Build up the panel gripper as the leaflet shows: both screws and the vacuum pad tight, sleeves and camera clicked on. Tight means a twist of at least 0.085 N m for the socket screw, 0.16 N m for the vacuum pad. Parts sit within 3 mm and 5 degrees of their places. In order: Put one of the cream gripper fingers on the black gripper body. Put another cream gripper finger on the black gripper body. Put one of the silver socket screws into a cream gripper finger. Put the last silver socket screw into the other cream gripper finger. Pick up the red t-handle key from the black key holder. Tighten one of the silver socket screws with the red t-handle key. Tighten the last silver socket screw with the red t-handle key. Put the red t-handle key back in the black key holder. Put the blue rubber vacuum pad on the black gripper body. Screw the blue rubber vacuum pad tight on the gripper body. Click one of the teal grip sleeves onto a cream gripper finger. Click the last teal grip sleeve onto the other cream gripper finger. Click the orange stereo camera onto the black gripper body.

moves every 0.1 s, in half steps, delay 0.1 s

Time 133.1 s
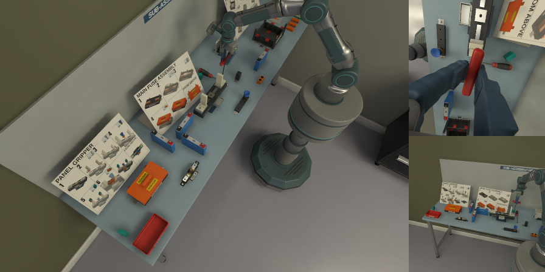C561 R542766517501600498430502572017e623659495

R511504504502598499500
R510504502501574497500
R507504501501540497500
R504504500502516499500
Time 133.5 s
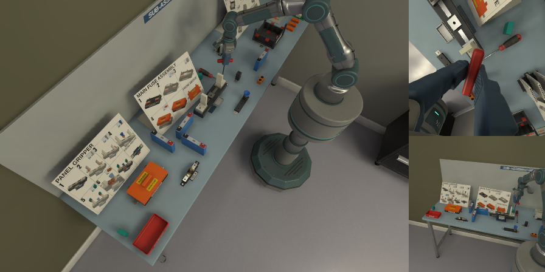C561 R543766518500600498493502600017e624658495

hold
R504504500
hold
R505496502
R504490500502496499500
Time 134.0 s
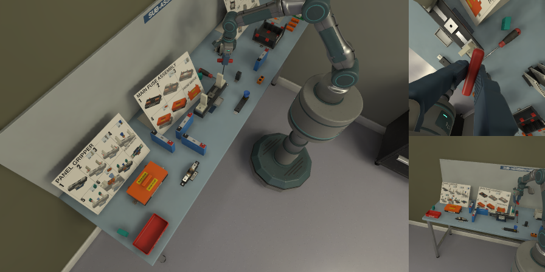C561 R543766518500600498500502600017e624658495

R504488498502476499500
R501490497500448500500
R498494496500416500500
R496496497500394500500
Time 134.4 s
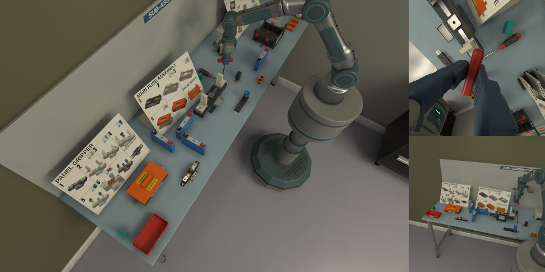C561 R543765518501600499482501598017e624658495

R496496495501382502500
R497496493499380503500
R500496491498378501500
R502498490500378500500
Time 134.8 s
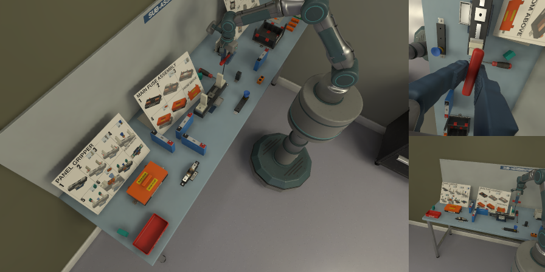C561 R541765517501600500417501555017e623659494

R503498492500378500500
R505496491498378501500
R507496492498378501500
R508496494498378501500
